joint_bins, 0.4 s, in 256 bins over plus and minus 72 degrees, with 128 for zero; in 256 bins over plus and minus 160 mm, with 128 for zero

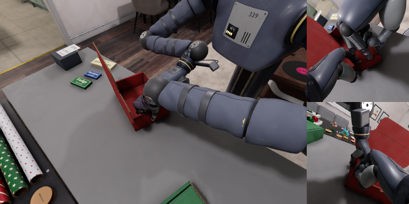R joints 52 24 -85 134 -7 -99 91, 442 15 88, 39 22 -89, 91 0 40, 0, tips 21 44 80, 17 50 125, 6 44 74, -10 40 66, -22 38 60. L joints 90 28 -104 95 100 -49 -25, 505 17 41, 0 15 -99, -5 99 15, 14, tips 14 -36 122, 23 -65 125, 7 -66 125, -11 -43 56, -22 -41 51. Torso joints 593. Base. Camera 644 337 526, -28 -59 -75, -88 47 -5

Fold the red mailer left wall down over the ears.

129 127 130 129 130 125 127 0 128 128 128 128 128 128 128 128 128 128 128 128 128 128 128 123 135 133 131 132 134 120 2 128 137 133 129 124 130 128 123 130 128 128 128 128 127 127 128 128 128 128
